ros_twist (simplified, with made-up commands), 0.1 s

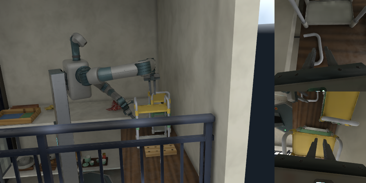R 602 -248 408, 5 -1 -100, 94 -34 5, 22. L 556 38 60, 49 -10 -87, -20 -98 0, 36. Base. Camera -284 -1939 972, 39 88 -27, 91 -41 -5

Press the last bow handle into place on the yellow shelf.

right_twist: {linear: {x: 0.000, y: 0.000, z: 0.000}, angular: {x: 0.00, y: 0.00, z: 0.00}}
right_gripper: {position: 0.022}
left_twist: {linear: {x: 0.026, y: -0.006, z: -0.054}, angular: {x: 0.00, y: 0.00, z: 0.00}}
left_gripper: {position: 0.036}
cmd_vel: {linear: {x: 0.000, y: 0.000}, angular: {z: 0.00}}
